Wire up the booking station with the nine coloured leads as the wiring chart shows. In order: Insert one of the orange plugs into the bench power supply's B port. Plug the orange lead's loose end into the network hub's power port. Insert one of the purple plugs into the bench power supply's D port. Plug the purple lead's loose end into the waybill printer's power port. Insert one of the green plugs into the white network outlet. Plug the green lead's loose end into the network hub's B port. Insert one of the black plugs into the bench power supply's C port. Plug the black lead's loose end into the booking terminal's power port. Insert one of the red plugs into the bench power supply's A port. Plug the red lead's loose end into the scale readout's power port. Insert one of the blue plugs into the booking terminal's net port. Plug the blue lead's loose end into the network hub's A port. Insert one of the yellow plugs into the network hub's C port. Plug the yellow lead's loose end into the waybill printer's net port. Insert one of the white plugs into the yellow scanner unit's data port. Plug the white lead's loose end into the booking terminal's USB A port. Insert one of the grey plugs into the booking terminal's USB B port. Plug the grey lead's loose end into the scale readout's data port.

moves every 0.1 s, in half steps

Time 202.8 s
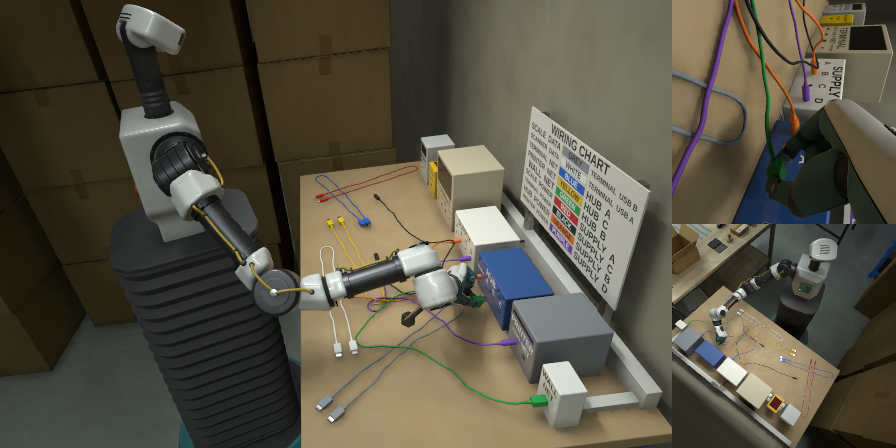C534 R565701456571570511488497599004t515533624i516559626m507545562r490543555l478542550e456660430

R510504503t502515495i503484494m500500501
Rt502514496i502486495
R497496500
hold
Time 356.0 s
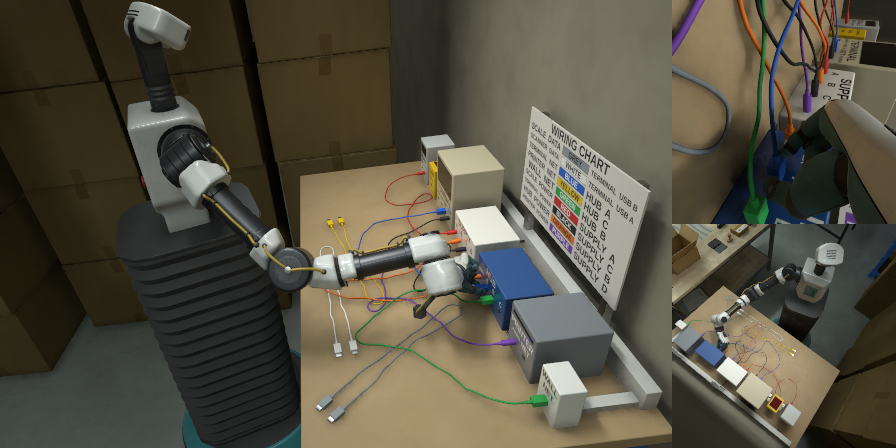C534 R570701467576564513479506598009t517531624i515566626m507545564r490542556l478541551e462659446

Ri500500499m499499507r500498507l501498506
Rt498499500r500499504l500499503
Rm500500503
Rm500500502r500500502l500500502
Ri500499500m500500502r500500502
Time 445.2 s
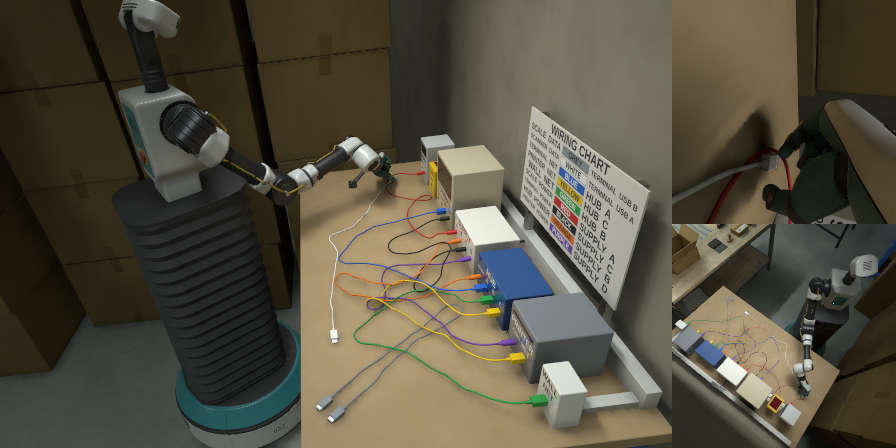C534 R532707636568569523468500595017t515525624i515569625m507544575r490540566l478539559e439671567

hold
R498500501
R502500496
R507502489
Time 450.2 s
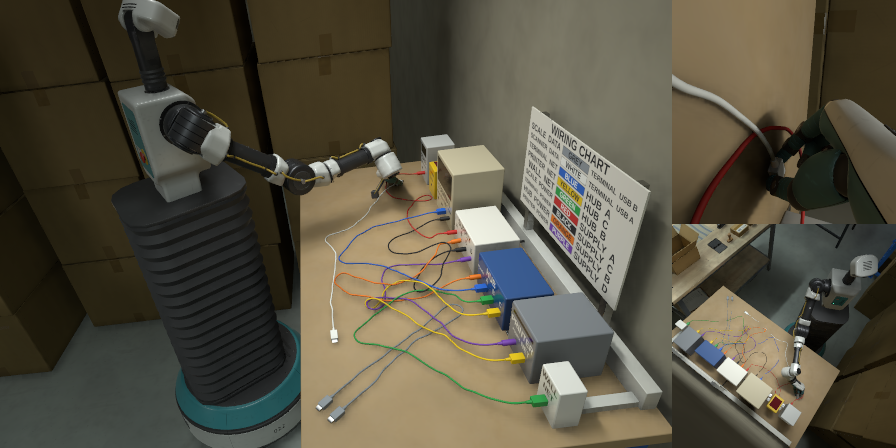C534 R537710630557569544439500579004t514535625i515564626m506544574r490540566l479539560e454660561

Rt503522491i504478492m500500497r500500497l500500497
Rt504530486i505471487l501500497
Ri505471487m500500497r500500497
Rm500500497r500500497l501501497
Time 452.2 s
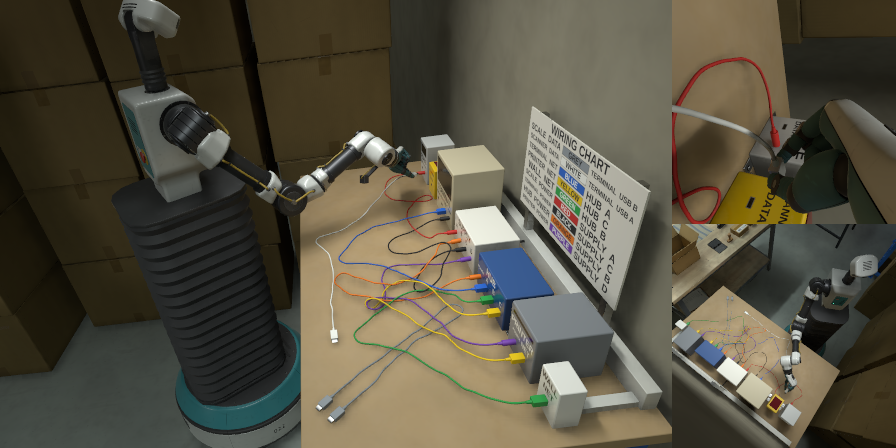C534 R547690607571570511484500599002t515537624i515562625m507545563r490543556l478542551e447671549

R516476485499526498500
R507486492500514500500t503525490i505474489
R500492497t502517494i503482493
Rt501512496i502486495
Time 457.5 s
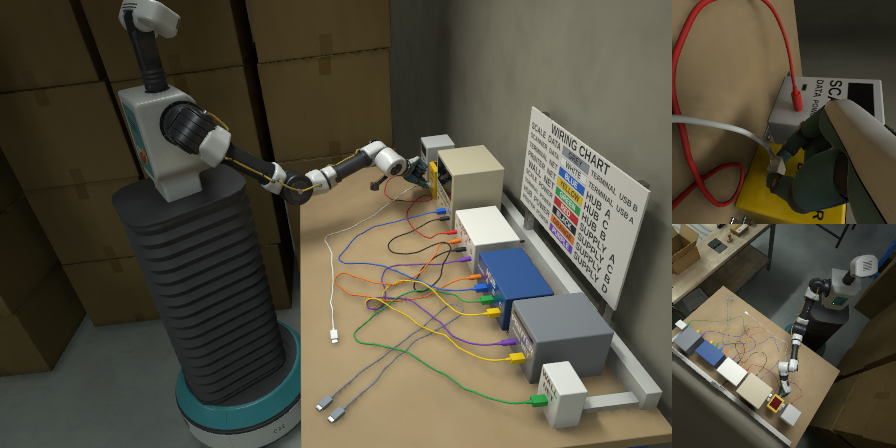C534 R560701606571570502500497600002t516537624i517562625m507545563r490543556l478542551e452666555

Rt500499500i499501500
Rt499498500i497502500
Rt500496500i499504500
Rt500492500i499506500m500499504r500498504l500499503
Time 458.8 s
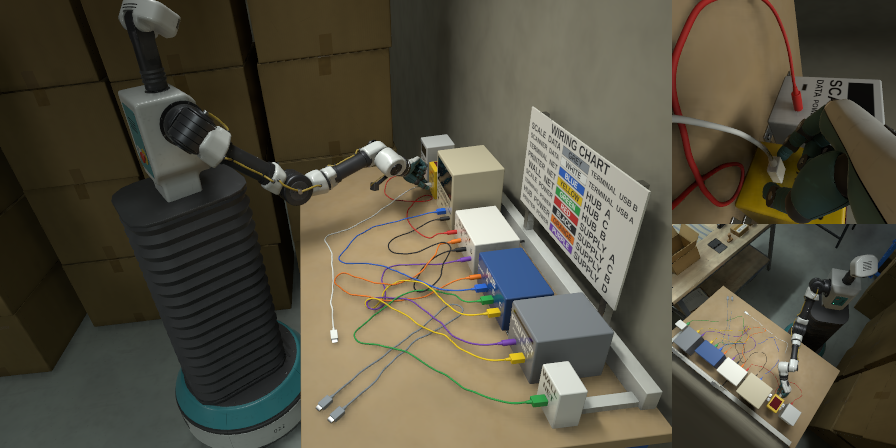C534 R559701606571570502500497600014t515526624i515567626m506543574r490541565l478540558e452666555

R489470499
R477454493500502500500
R456450476500510500500l500499500
R440458453500520500500
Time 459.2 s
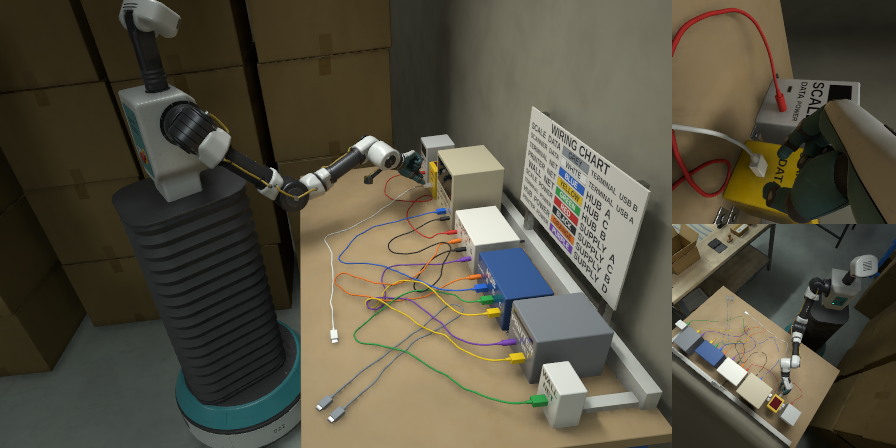C534 R554694603571570499504497600014t515526624i515568626m506544574r490540566l479539559e448670552

R431474429500532500500
R432488414499538498500
R433500405497542500500
R437502404498544501500
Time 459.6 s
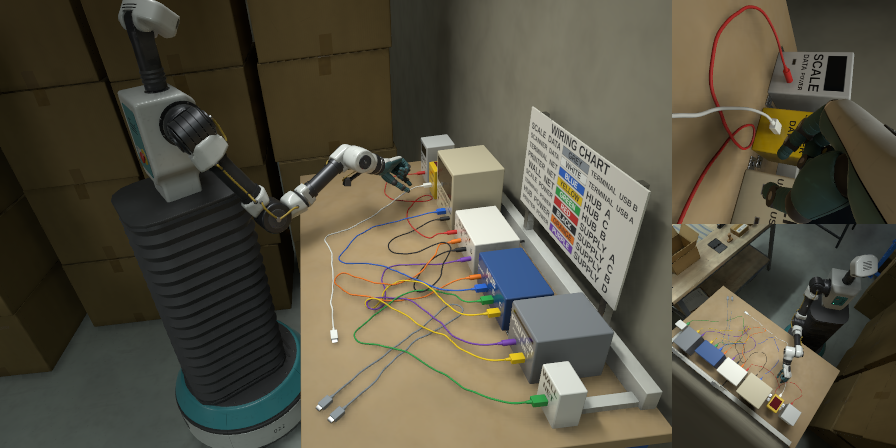C534 R540692585569570480530498595014t515526624i515568626m506544574r490540566l479539559e435681542

R437504404498544501500
R437504404499544498500
R437504404499546498500
R439506403498546501500
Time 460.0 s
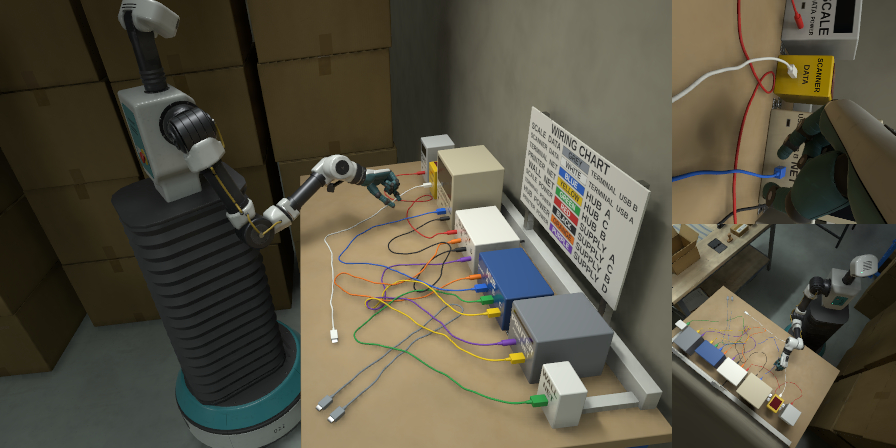C534 R527693565560570460558497582014t515526624i515568626m506544574r490540566l479539559e422687532

R437506402498544501500
R439506400497544500500
R439506400497544500500
R440504402498546501500
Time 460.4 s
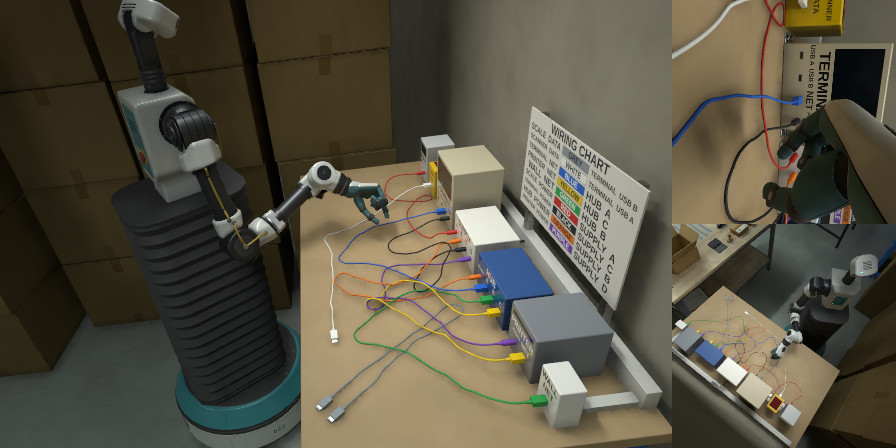C534 R514695544545570444579498561014t515526624i515568626m506544574r490540566l479539559e412688519

R440504402497546502500
R441504404497544502500
R440506402498544501500
R441506404498544501500
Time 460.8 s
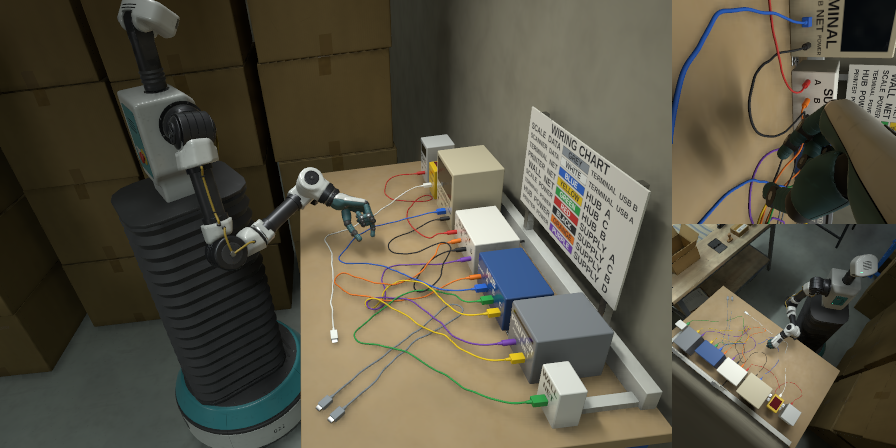C534 R502696524526570433594499535014t515526624i515568626m506544574r490540566l479539559e407685504

R446506410498542501500
R455504424498536501500
R466502441498528501500
R477500462498518501500
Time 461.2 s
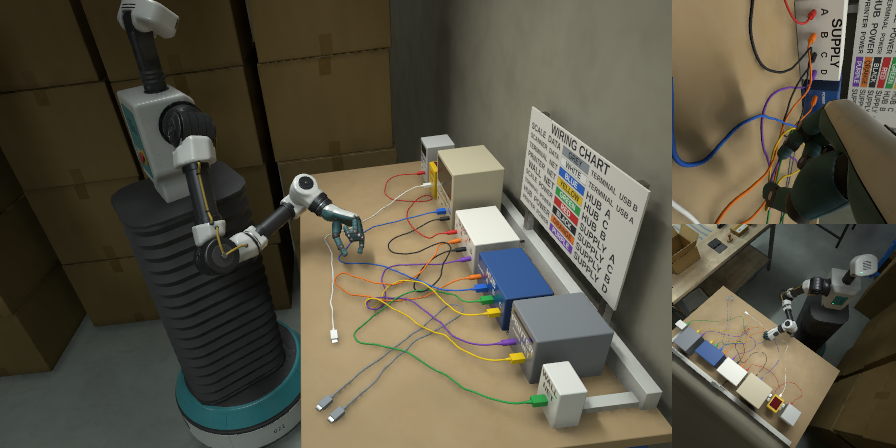C534 R493697509510570429599499513014t515526624i515568626m506544574r490540566l479539559e406677489

R488500482
hold
R500498503498502501500
hold
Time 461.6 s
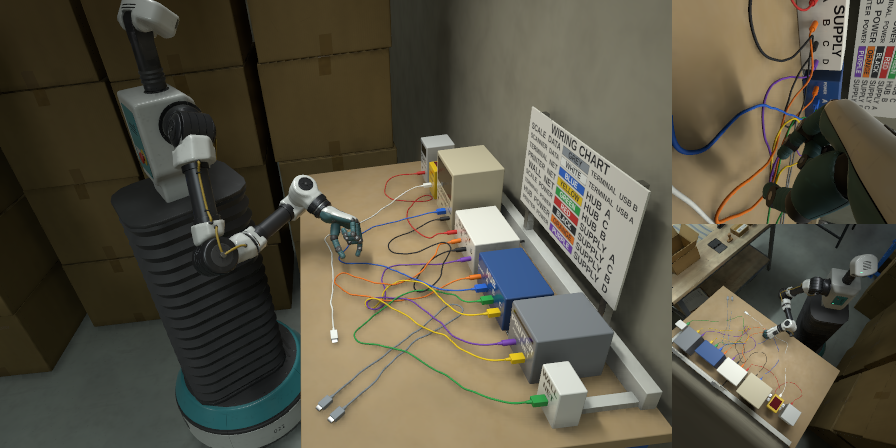C534 R491697507508570429599500510014t515526624i515568626m506544574r490540566l479539559e406675486

hold
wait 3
R502500503
hold
hold
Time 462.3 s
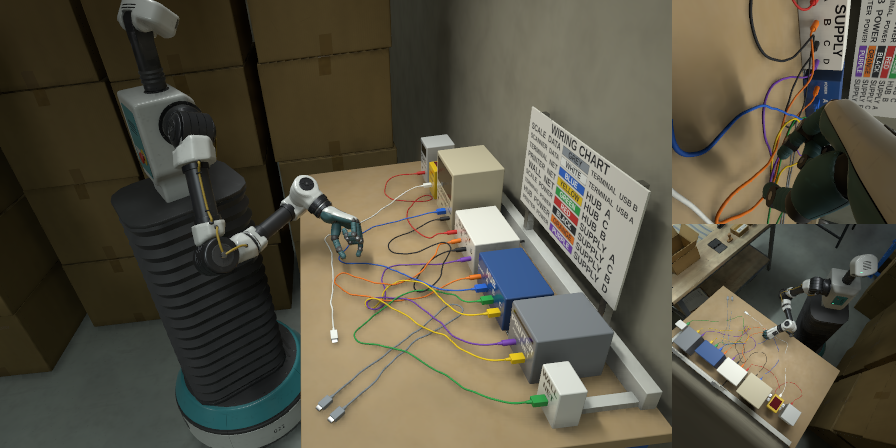C534 R492697507507570429599500510014t515526624i515568626m506544574r490540566l479539559e406676487

hold
B499499500
B496497500
B491492500
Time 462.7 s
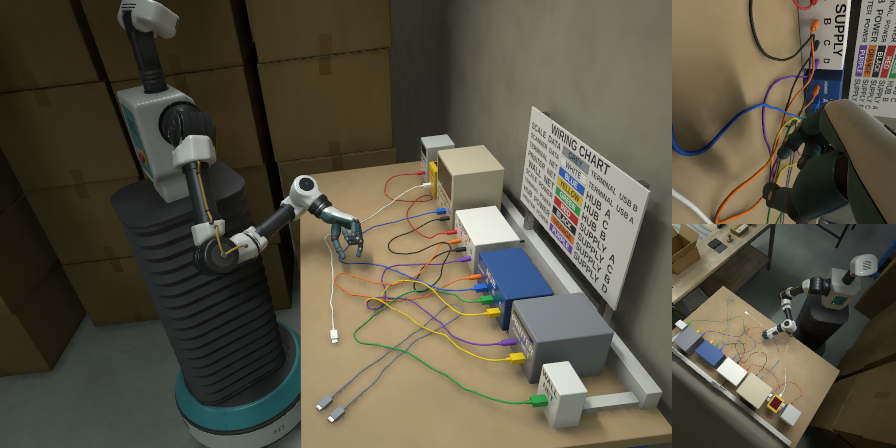C534 R492697507507569428599500510014t515526624i515568626m506544574r490540566l479539559e406676486

B486487500
B481482499
B477478499
B473474499
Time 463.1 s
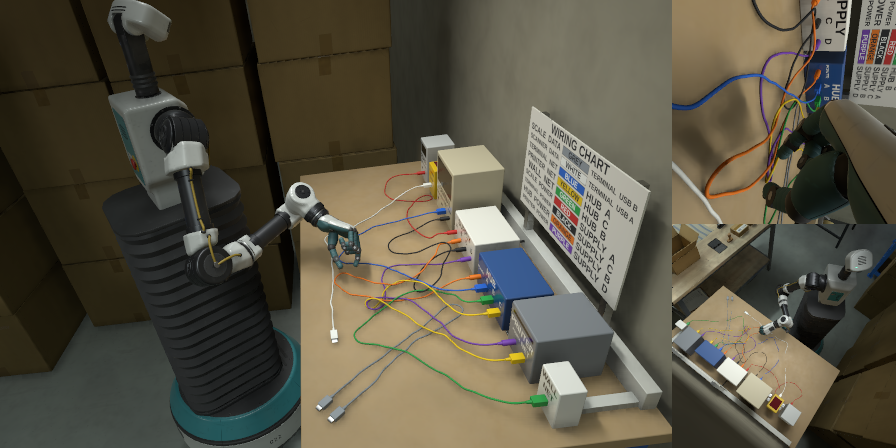C534 R490698497507570428599500510014t515526624i515568626m506544574r490540566l479539559e404675476

B470472499
B468470499
B467469499
B467469499
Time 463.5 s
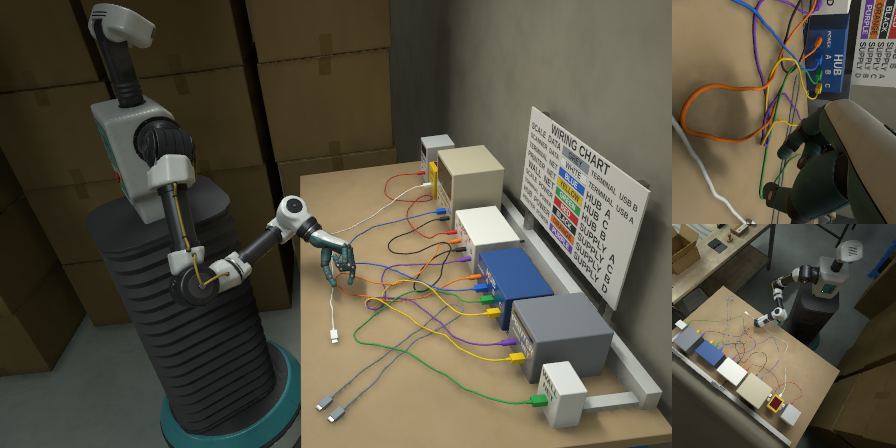C534 R485697476507570429600500510014t515526624i515568626m506544574r490540566l479539559e400676458

B468470499
B469471499
B472473499
B476477499
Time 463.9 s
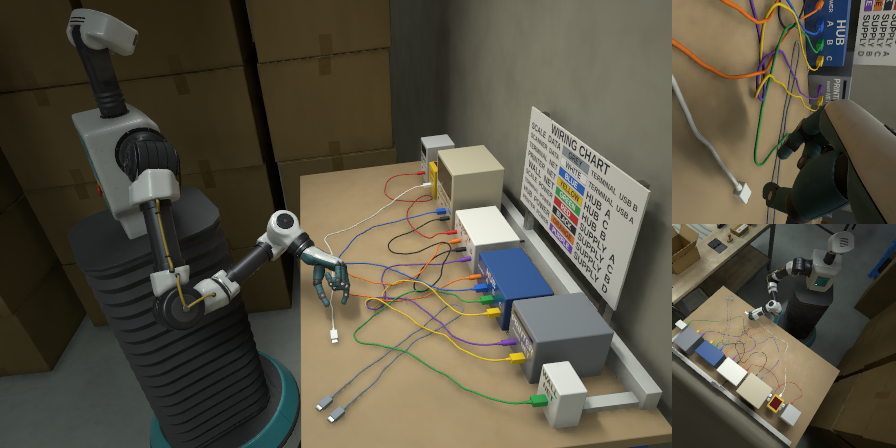C534 R481697458507570429600500510014t515526624i515568626m506544574r490540566l479539559e395676441

B479481499
B484485500
B489489500
B494494500
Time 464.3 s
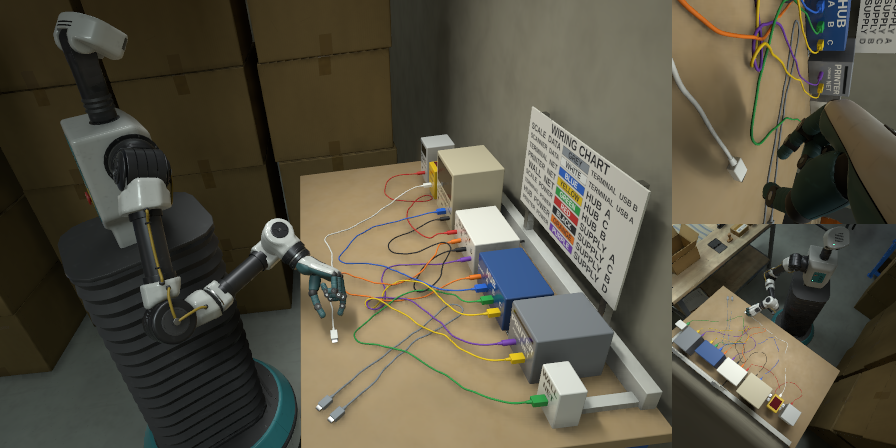C534 R479697450507570429600500509014t515526624i515568626m506544574r490540566l479539559e393676432

hold
hold
hold
hold
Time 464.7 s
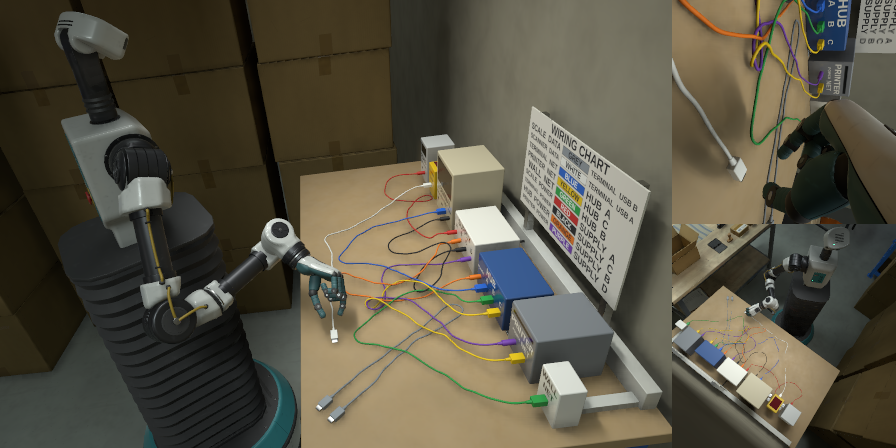C534 R479697450507570428600500509014t515526624i515568626m506544574r490540566l479539559e393676431

hold
R500524490
R501550482500502500500
R501558482
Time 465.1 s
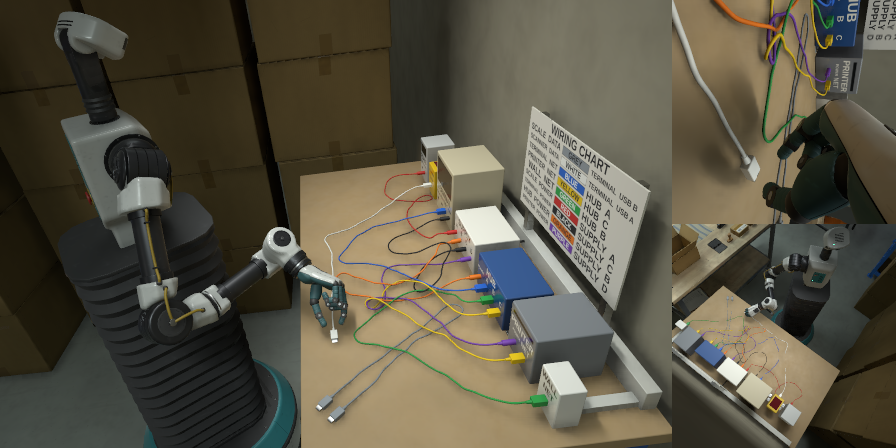C534 R479704448506570428600500509014t515526624i515568626m506544574r490540566l479539559e391675430

R501548489
R500532497
R501518502
R500508503
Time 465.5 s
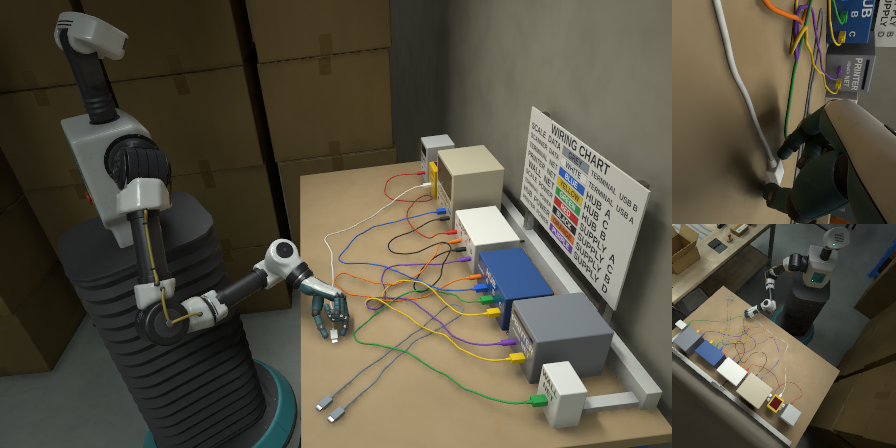C534 R479710447506569428600500508015t515526624i515568626m506544574r490540566l479539559e389676431

R500502503
Rt501500500
hold
Rt501499500i500500499
Rt501505500i500494500
Ri500495500
hold
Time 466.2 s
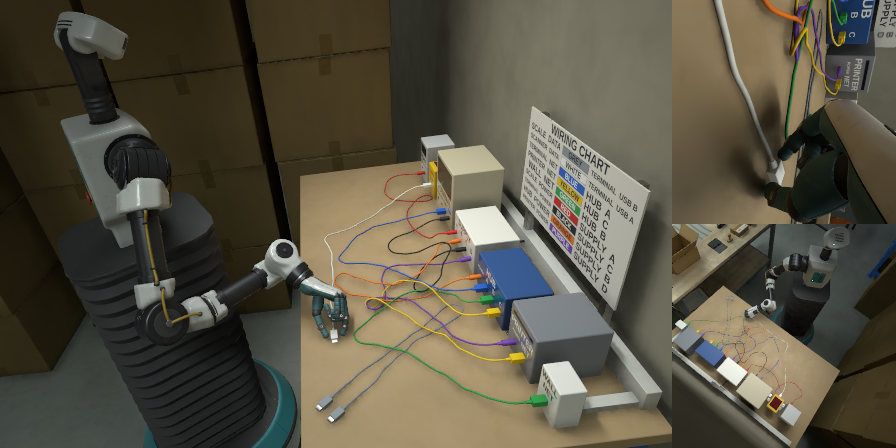C534 R479710447507570428600499509012t514528624i515567626m506544574r490540566l479539559e389676431

Rt501505500i501492499
Rt501505500
Rt501505500i501492500
Rt501505500i501493500
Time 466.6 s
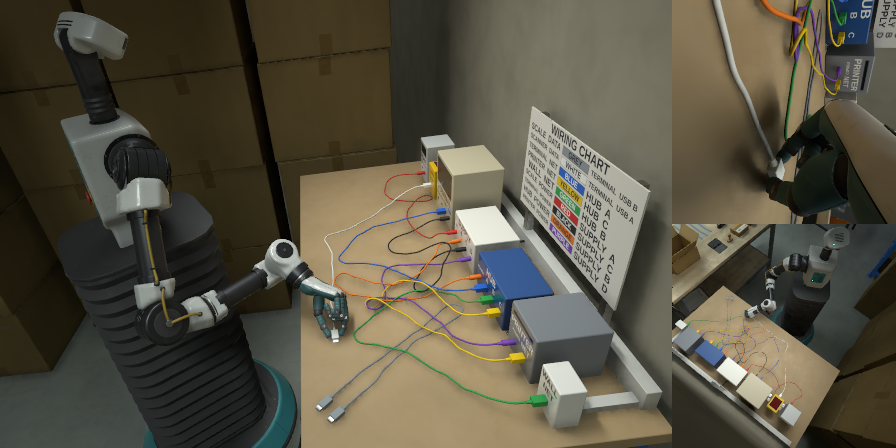C534 R480710447507570428600499509006t514532625i515563626m506544574r490540566l479539559e389676431

Rt501502500i501496499
Rt502512496i503486495m500500498r500500499l500501499
Rt503523491i505475489m500500497r500500497l501500498
Rt504529486i506469485l501500497
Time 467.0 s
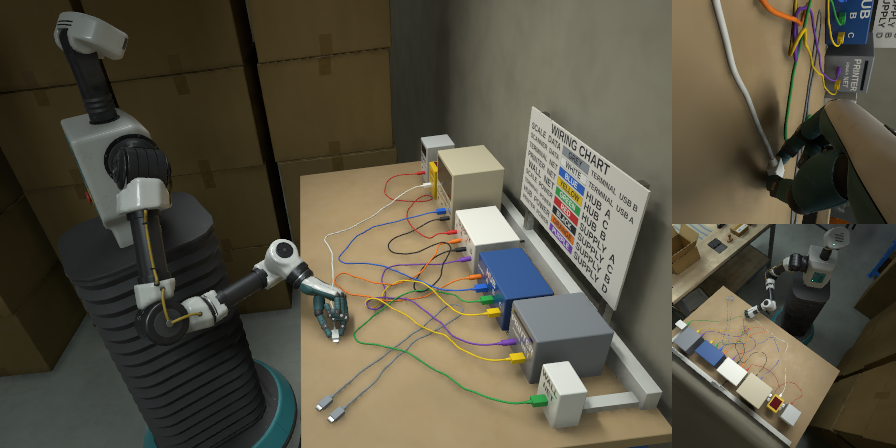C534 R480710447507569428600499509002t515535624i516562626m506544573r490540565l479539558e389676431

Rt503527488m500500497r500500497l501501497
Rt503527488i505468485m500500497r500500497l501500497
Rm500500497r500500497l500500498
Rt504528488m500500497r500500497l500500498
